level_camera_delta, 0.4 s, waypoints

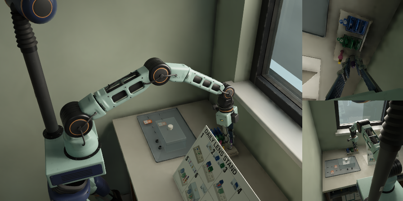R 338 1046 1113, 15 98 -13, 66 0 75, 19. Base. Camera 1110, -2 58 82, 100 4 0

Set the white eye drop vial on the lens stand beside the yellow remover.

R500508501500500500494 B500500500
